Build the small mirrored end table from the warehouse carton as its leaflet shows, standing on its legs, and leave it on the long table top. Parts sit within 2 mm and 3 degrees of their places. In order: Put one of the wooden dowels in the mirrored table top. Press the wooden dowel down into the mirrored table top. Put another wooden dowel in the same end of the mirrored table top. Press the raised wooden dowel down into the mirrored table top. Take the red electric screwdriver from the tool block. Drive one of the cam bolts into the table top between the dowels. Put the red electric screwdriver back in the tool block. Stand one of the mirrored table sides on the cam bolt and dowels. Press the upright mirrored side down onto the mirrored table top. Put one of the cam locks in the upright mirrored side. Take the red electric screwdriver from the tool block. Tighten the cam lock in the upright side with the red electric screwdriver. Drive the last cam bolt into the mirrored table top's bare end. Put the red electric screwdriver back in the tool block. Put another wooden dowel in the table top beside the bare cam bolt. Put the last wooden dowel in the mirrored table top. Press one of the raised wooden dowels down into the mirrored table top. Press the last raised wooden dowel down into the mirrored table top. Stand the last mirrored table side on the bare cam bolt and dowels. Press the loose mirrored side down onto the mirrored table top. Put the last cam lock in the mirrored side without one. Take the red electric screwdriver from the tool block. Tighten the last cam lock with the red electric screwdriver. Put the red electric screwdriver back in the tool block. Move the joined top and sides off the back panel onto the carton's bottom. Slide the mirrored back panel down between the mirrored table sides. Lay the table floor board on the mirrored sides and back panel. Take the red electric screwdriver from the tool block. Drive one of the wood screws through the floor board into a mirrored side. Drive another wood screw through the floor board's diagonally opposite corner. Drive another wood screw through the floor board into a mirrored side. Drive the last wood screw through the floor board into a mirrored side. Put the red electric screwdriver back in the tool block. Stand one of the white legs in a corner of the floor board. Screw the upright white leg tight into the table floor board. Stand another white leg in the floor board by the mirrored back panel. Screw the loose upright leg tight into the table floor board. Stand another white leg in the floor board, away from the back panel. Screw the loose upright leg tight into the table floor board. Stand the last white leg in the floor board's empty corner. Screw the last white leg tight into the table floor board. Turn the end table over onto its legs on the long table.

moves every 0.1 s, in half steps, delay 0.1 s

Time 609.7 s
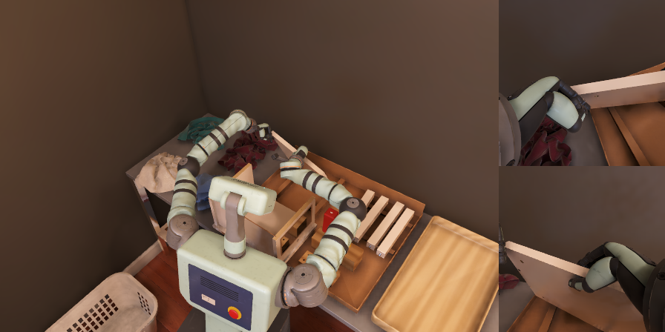C543 R522779561486570570575461554015t512522605i518550606m504550606e560758461 L494782587540588474447499415000t518463567i514460604m505463562e412763530

Rt504536483i498478488m500491494
Rt508549467i498468479m501485490
Rt509550464i498467477m501483490
Ri497466477
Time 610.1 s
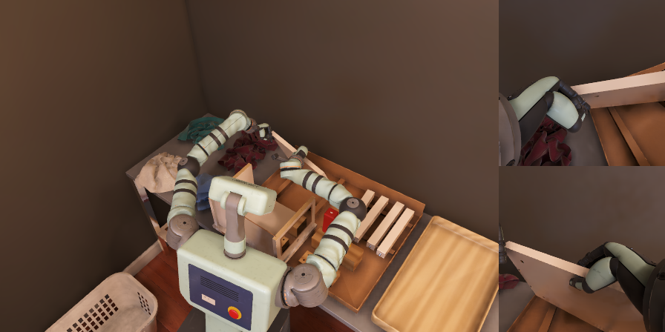C543 R522779561486570570575461554011t512524604i518548605m501549604e560758461 L495782587540588474447499415000t518463567i514460604m505463562e412763530

hold
hold
hold
R505494498499500502500
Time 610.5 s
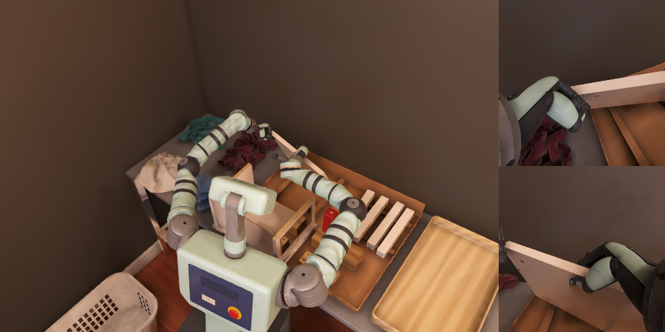C543 R523779560486570570575461554011t512525604i518548605m503549605e560758461 L495782587540588474447499415000t518463567i514460604m505463562e412763530

R512490504496500504500
R522488511493500510500 Lm500501500
R527486513491500513500
R530486515491500513500 L496498498
